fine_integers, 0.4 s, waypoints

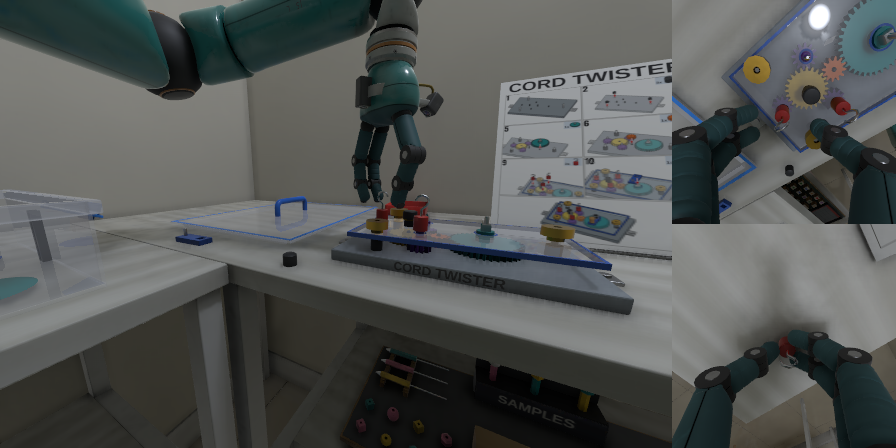R 485 -425 34, 0 -1 -100, 82 -58 1, 7, tips 0 -12 146, 12 12 147, -12 13 147. L 481 139 77, -1 1 -100, -66 -75 0, 48, tips 0 34 146, 12 -32 147, -12 -31 147. Base. Head 28 12. Camera 169 44 102, 86 46 -21, 47 -88 0
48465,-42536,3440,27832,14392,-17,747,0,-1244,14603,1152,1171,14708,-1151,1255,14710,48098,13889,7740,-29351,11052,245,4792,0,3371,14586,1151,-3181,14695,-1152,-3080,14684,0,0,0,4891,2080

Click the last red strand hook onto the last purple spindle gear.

48880,-35430,8296,26862,16135,-25,0,0,-272,14223,1152,667,14447,-1152,617,14368,45787,19729,11673,-29877,9623,261,6488,0,4107,14566,1152,-3975,14671,-1151,-4066,14659,-23,25,0,4815,2087
